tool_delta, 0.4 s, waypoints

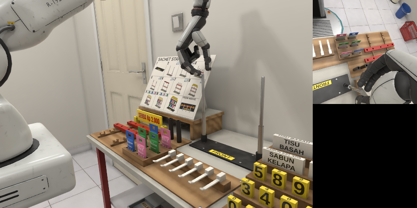R 171 72 871, 41 91 -10, -88 42 21, 19, tips 21 47 177, 34 86 178, 9 87 178, -14 57 93, -31 55 84. Base. Camera 376, -1 22 97, 100 7 0

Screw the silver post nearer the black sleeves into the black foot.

R499507515501500500501t500500499i499500500m500500500r500500500l501500499 B500500500
